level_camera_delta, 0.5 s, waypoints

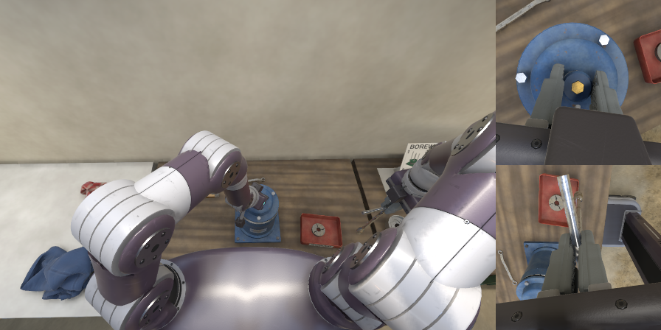R 389 614 262, 0 100 0, 23 0 -97, 9. L 41 797 385, 29 85 44, 82 1 -57, 31. Base. Camera 1060, 0 84 55, 100 0 0

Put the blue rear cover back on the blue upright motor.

R500499500500500500491 L498497503500500500489 B500500500
